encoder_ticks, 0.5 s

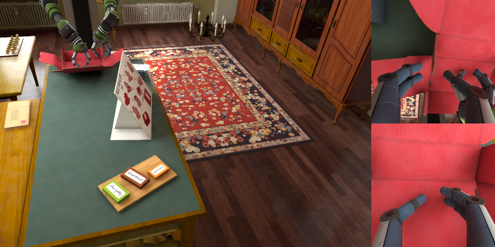R joints -20 4 75 37 -44 69, 578 -23 21, 62 -4 -78, 10 -99 14, 30, tips 0 -22 143, 12 22 145, -12 28 145. L joints -3 26 65 42 -88 97, 613 113 105, -4 -3 -100, 6 -100 3, 41, tips 0 29 146, 12 -29 147, -12 -28 147. Torso joints 738. Base. Camera 2434 101 942, -75 25 -61, 27 96 6
1815,2094,2898,2469,1543,2834,30,0,-22,143,12,22,145,-12,28,145,2011,2341,2789,2523,1045,3150,41,0,29,146,12,-29,147,-12,-28,147,738,0,0,2048

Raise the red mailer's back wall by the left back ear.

1821,2101,2865,2487,1550,2813,15,0,-20,144,12,20,145,-12,22,146,2098,2218,2917,2562,855,2946,36,0,27,145,12,-26,147,-12,-26,147,737,0,0,2048
